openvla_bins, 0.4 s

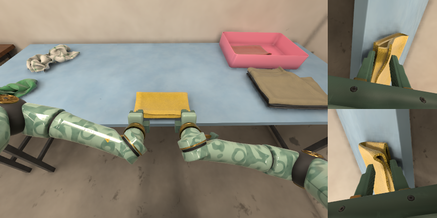R 85 29 572, 1 -36 93, 1 93 36, 29. L -99 29 574, -3 -37 93, 0 -93 -37, 29. Base. Head 0 50. Camera 487, 0 -64 -77

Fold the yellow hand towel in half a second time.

127 125 121 169 128 128 68 128 127 121 168 127 129 67 128 128 128 128 128
